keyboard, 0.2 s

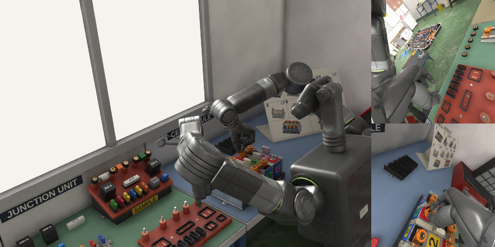R 154 735 1342, 0 100 0, 72 0 69, 2, tips 15 35 124, 15 61 126, 6 43 74, -10 40 66, -21 39 59. L -21 720 1012, 0 100 0, -17 0 99, 20, tips 15 -22 124, 15 -71 126, 7 -43 74, -10 -40 66, -22 -39 59. Base. Camera 1724, -3 41 91, 100 8 0

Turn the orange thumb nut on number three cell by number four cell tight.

R> d1 r1 s1 q21 x1 index 1 -2 -1 L> s1
